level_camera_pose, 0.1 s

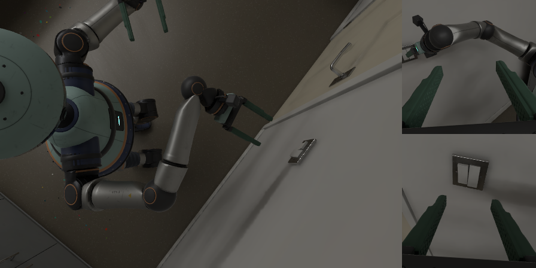R 169 785 79, 83 37 -42, -45 0 -89, 67. L -141 713 333, 26 7 -96, -97 0 -26, 80. Camera 2012, 0 100 9, 100 0 0
R542696270583537458455500411067 L465678333526507404403500474080

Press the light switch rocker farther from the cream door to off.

R541696271583537458455500411080
